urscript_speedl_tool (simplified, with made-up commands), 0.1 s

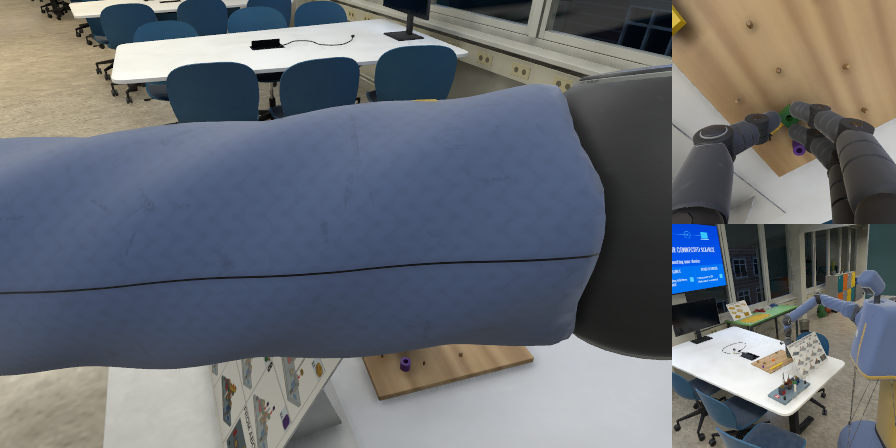R 108 608 556, 4 100 -1, 93 -4 -36, 9, tips 0 -16 176, 15 16 178, -15 16 178. Base. Camera 650, 0 56 83, 100 1 0

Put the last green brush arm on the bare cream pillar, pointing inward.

speedl(in_tool([-0.012, -0.041, -0.006, 0.00, 0.00, 0.00]), a=5)
rq_move(255)
set_thumb([0.000, 0.000, 0.000])
set_index([0.000, -0.011, -0.002])
set_middle([0.000, 0.000, 0.000])
set_base([0.000, 0.000, 0.00])
